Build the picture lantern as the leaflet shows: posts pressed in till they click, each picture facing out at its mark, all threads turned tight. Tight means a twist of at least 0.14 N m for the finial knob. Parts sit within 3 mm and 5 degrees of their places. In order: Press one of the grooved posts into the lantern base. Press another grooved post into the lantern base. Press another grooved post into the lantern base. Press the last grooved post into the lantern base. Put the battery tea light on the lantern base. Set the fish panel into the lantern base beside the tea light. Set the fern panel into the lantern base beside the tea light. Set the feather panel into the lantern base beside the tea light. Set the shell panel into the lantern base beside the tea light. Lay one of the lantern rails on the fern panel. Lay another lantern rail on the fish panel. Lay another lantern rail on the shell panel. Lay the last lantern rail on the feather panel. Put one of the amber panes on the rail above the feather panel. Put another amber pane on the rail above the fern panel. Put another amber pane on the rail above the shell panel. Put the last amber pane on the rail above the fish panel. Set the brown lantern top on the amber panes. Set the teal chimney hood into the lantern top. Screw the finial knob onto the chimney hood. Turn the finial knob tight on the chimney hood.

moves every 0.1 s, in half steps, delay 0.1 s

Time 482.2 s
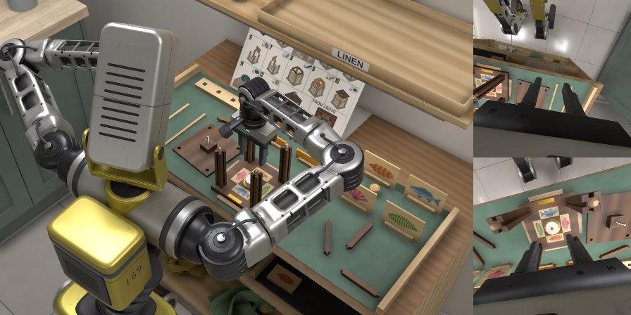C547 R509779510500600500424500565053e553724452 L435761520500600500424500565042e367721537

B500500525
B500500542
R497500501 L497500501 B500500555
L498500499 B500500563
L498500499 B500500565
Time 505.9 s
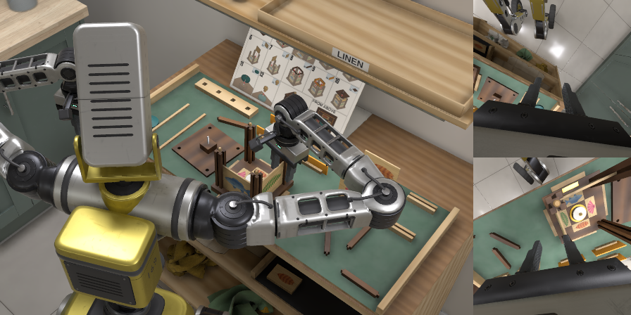C547 R529777496496600506441493580042e572734436 L406761513500600500407500536042e336721506

R604506530516566508500
R615508548519574506500
R619508560522578503500
R623510562523580499500
R625514560523580495500
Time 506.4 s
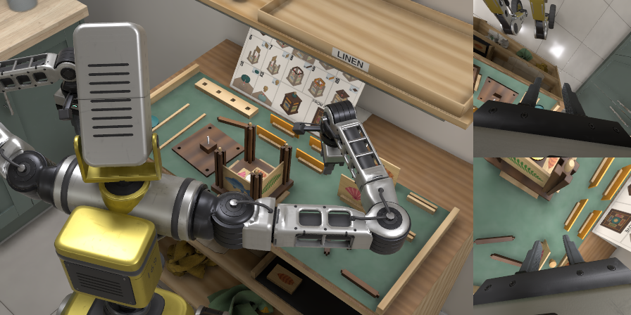C547 R559779506500597525502475597042e572736423 L406761513500600500407500536042e336721506

R619518554521576492500e501500517
R605520545520570492500e501500523
R584518534516556490500e503502524
R557514525511538493500e503504522
R531508514506522496500e501502515
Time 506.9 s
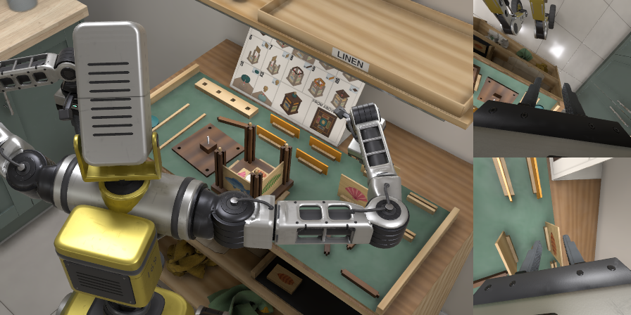C547 R587784518525591533555459573042e572737427 L406761513500600500407500536042e336721506

R513502506e502500507
R502500501501502498500e499500502
R497500501e500500500
Re500500500
hold
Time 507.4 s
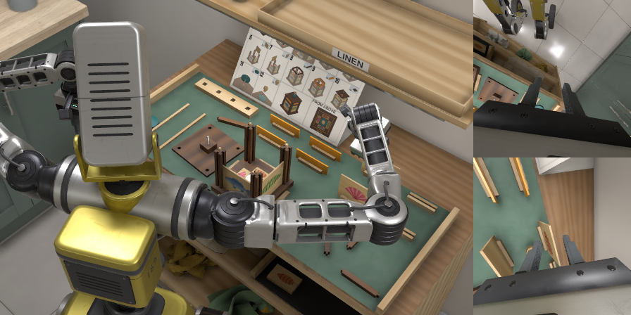C547 R590784519528590533559456568042e572737429 L406761513500600500407500536042e336721506

hold
R504508499491500508500
R506516500480500515500
R510524501471500524500
R511526499467500529500
R509522499468500527500
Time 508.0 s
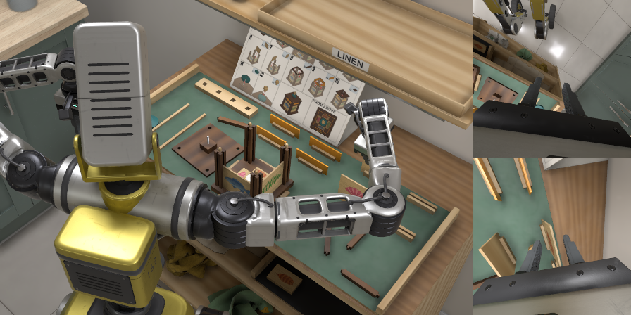C547 R591788519519596521563472573042e572737436 L406761513500600500407500536042e336721506

R507514498474500523500
R504514499482500515500
R503518499491500508500
R503524499495500503500
R502526501498500499470
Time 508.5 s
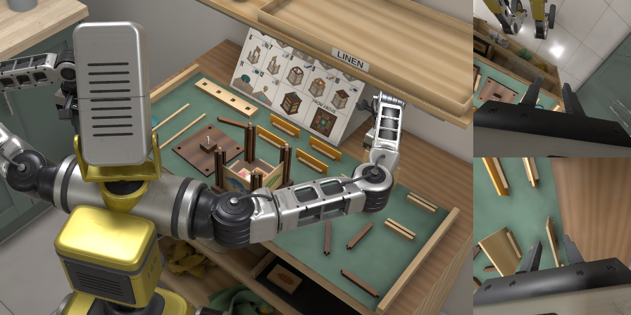C547 R593793519500600501565499576042e569738450 L406761513500600500407500536042e336721506

R500516500
hold
hold
R500500500500500500488
hold
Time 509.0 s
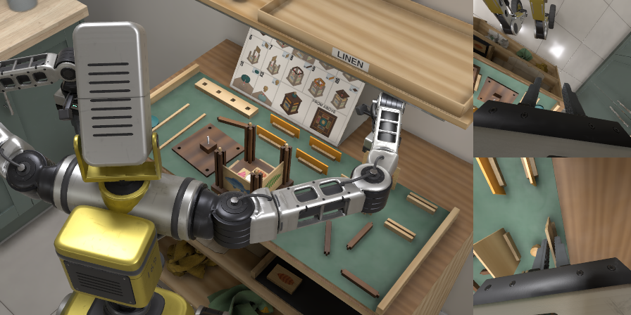C547 R593796519500600500565500576012e569739451 L406761513500600500407500536042e336721506

R500498500
R500482500
R497466501
R484468503504500493500
R467480504509502484500e509486465 Le502500501
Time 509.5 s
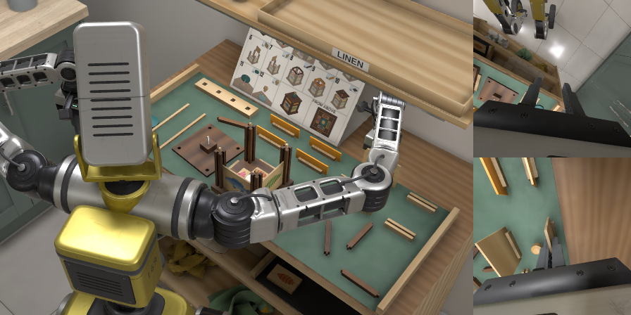C547 R593792519500600500565500576003e569738451 L406761513500600500407500536042e336721506

R444488503514506477500
R427486505517510474500
R419478503514514475500
R420468499513520481500
R432466503513526492500
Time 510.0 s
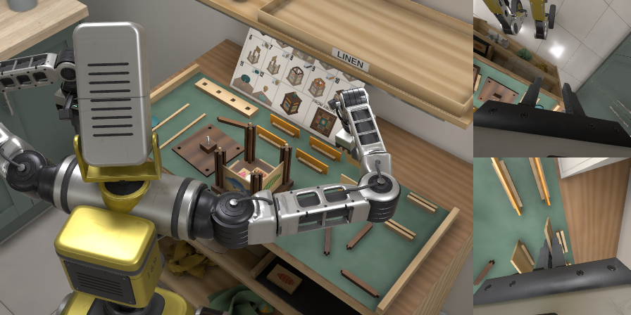C547 R577787520521597511568477570003e571736442 L406761513500600500407500536042e336721506

R444468511514534502500
R453470516516544509500
R455474517516554516500
R461484515513562517500
R471494511511568518500e494496523
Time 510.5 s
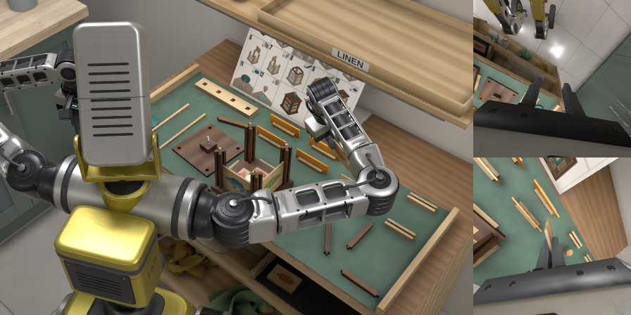C547 R562779523524596515588472537003e570734446 L406761513500600500407500536042e336721506

R480502504513578519500e496496513
R486506498515586518500e499500502
R491506495518590516500e501508498
R495502496518590514500e502504494
R499494497519588513500
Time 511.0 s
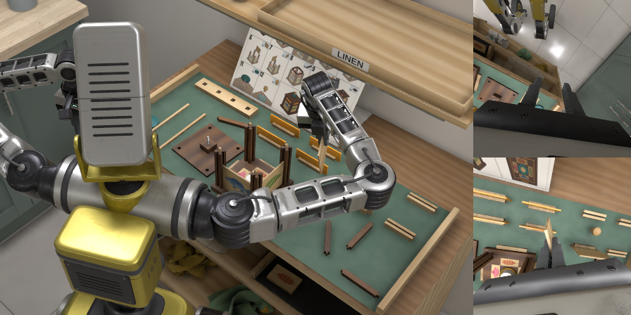C547 R556779524518597513592487464003e569734449 L406761513500600500407500536042e336721506

R497484501518586510500
R491478501515578507500
R479470501509570505500
R456454498503574509500
R435440498501582517500e480470548
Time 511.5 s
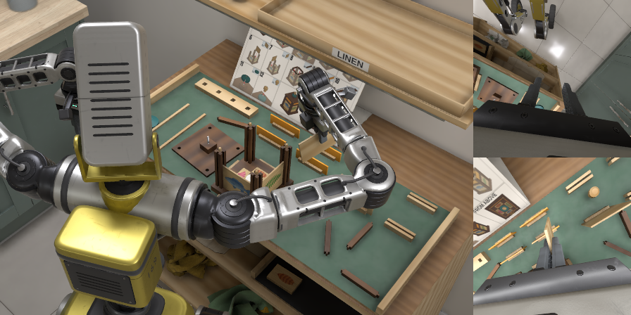C547 R554774523520597512542503409003e569734450 L406761513500600500407500536042e336721506

R420430495499588523500e477452543
R415426491499590527500e480442527
R419434490502582526500e483440513
R428446489503572522500e487450502
R439468488503556518500e491462497
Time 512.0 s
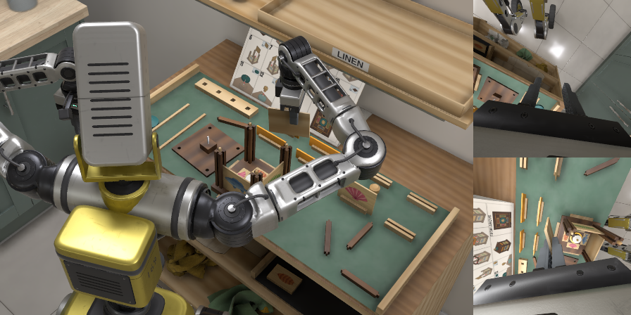C547 R533756522505600502465504406003e564721459 L406761513500600500407500536042e336721506

R451488488502542513500e497476491
R467508491501526509500e500490494
R483518494501512504500
R494514498501504503500
hold
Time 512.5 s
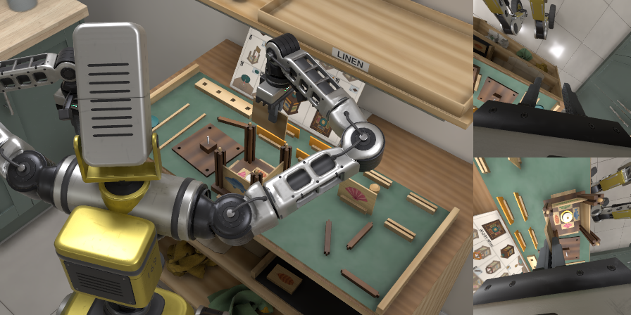C547 R522754519495600504435500424003e563716458 L406761513500600500407500536042e336721506

R500500500
hold
hold
R502508501
R501514503
R501516503
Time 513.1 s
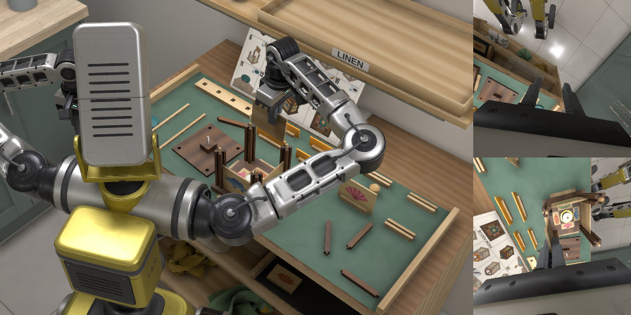C547 R522756519495600504435500424003e563717458 L406761513500600500407500536042e336721506

R500512500
R503510499
R505510497
R503510497
R500508500
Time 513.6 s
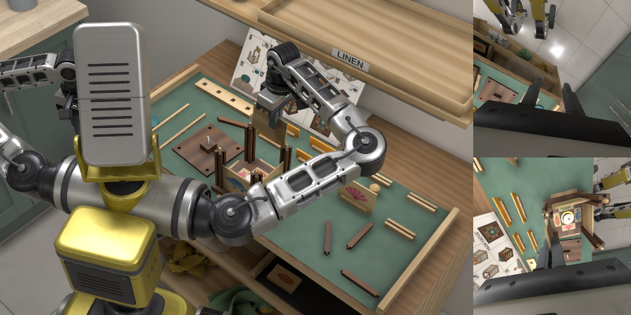C547 R522759519495600504435500424003e564718457 L406761513500600500407500536042e336721506

R497508501498500499500
R497508503497500497500
R497504503497500497500
hold
hold
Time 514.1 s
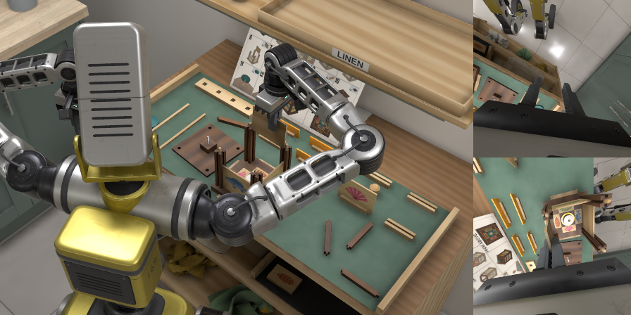C547 R522761519497600502435500424003e563718459 L406761513500600500407500536042e336721506

R497506501499500497500
R497512503497500495500
R497520503497500497500
R497530503498500499500
R497552501498500499500
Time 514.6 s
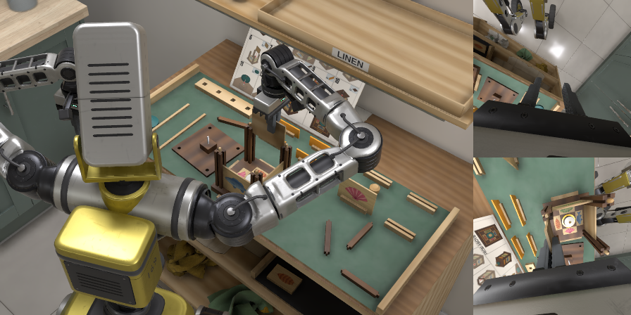C547 R522764520500600500435500424003e562718460 L406761513500600500407500536042e336721506

R497570501
R499580502
R499580502
R500574500
R500564500
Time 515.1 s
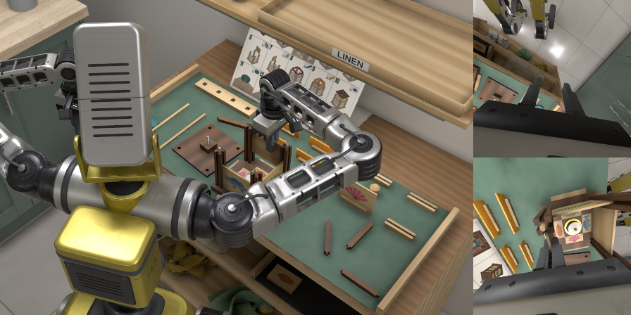C547 R522783520500600500435500424003e564725461 L406761513500600500407500536042e336721506

R500546500
R497528501
R497514501
hold
hold
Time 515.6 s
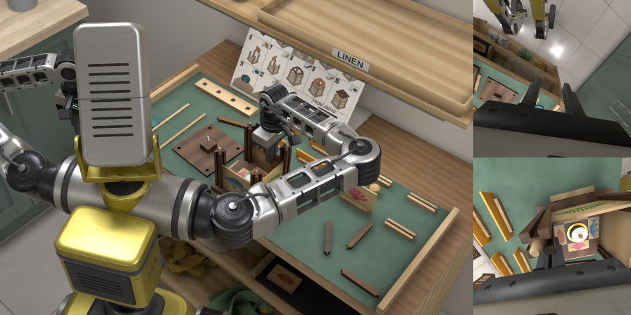C547 R521792520500600500435500424003e564730462 L406761513500600500407500536042e336721506

R500502500500500500517
hold
hold
R500500500
R500490500
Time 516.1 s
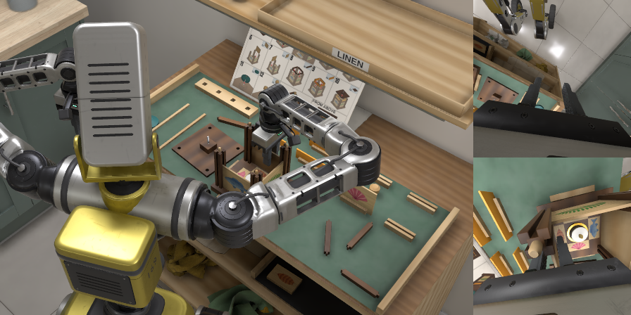C547 R521792520500600500435500424020e564730462 L406761513500600500407500536042e336721506

R500470500e498484499
R500454500e499476496
R500444500e496474499
R500434500
R500420500
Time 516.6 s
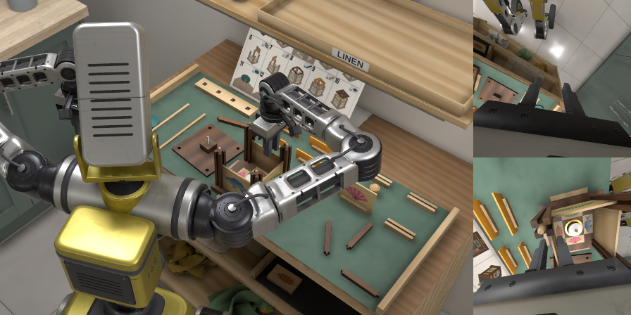C547 R521781520500600500435500424020e564726461 L406761513500600500407500536042e336721506

R500418500
R500426500
R499442502
R500460500
R500476500
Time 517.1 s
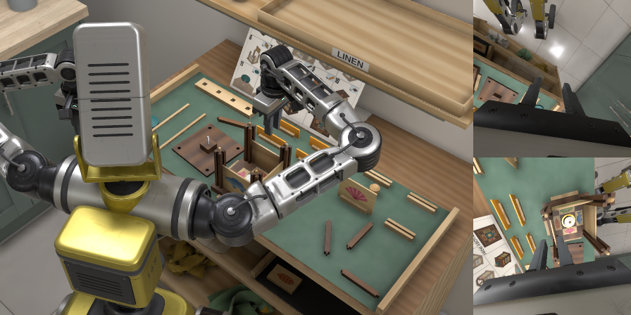C547 R521762520500600500435500424020e562719461 L406761513500600500407500536042e336721506

hold
hold
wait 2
B500500499
B500500491
B500500475
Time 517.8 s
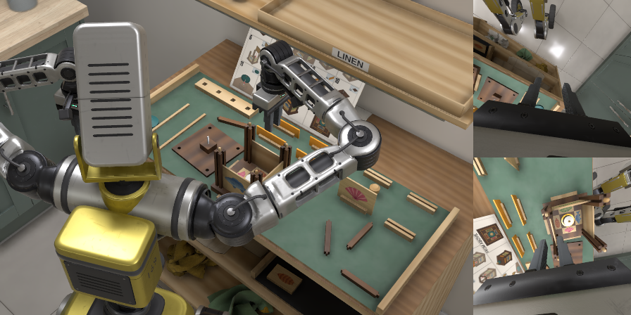C547 R521760520500600500435500424020e562718461 L406761513500600500407500536042e336721506

R503500499 B500500459
L502500501 B500500446
R503500499 L502500501 B500500437
B500500433
R501500498 B500500436
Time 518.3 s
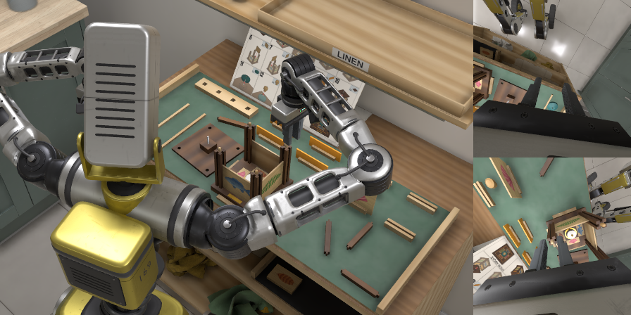C547 R535760505500600500424500435020e565718441 L420761518500600500414500551042e349721522

B500500444
B500500456
B500500471
R499500502 B500500488
R499500504 L498500499
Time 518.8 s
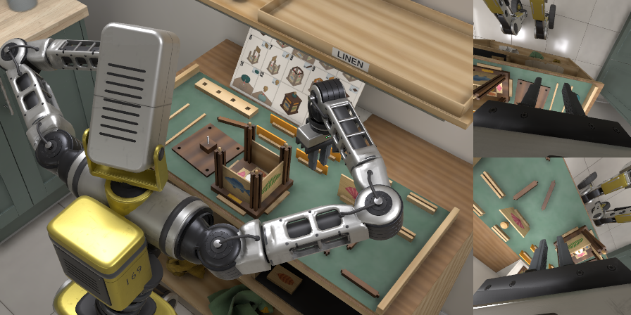C547 R547760486500600500413500451020e565718417 L437761520500600500425500566042e368721538

hold
hold
hold
R506504502500480500522
R511510506500456500500
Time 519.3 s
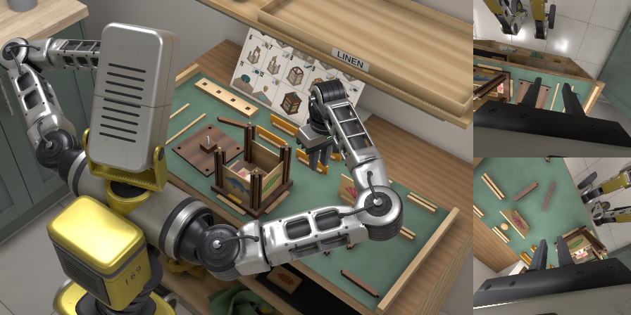C547 R547760486500600500413500451020e565718417 L437761520500600500425500566042e368721538

R516516508500432500500
R520520511500414500500
R523522512500404500500
R523520512500402500500
R523522512500402500500
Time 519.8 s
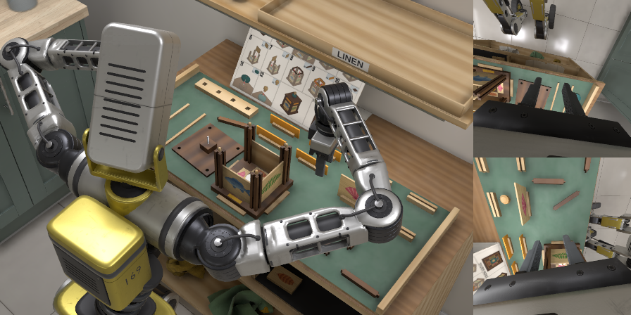C547 R552765488500600500460499408042e565722419 L437761520500600500425500566042e368721538

R522522511500400500500e501510503
R523522512501400498500e501508504
R524520510501402498500e501508504
R523522512500402500500
R523522512500402500500
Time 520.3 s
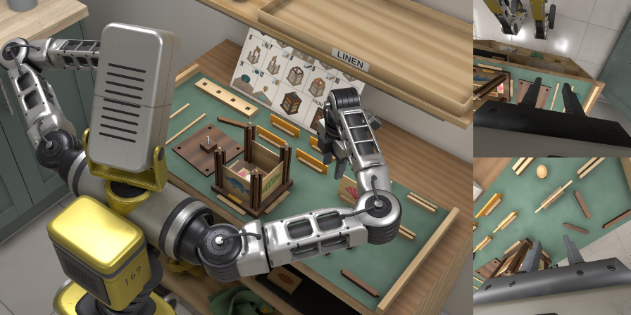C547 R558771492500600499549499413042e566725421 L437761520500600500425500566042e368721538

R523522512500400500500
R523520512500400500500
R523522512500402500500
R523522512502402501500
R523522512502402501500
